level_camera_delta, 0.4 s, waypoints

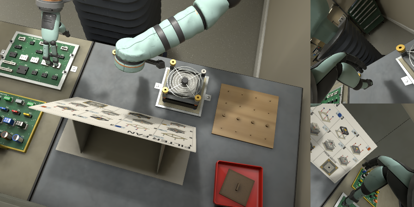R -263 689 460, 0 100 0, -25 0 -97, 81, tips 13 -10 103, 18 89 104, 3 90 105. L -54 805 496, 1 100 -1, 5 -1 -100, 28, tips 13 -19 105, 20 -60 105, 6 -60 105. Base. Camera 933, 0 92 39, 100 0 0

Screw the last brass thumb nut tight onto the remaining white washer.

R500500500 L427506580500410501501t500500500i500499500m500500500 B500500500
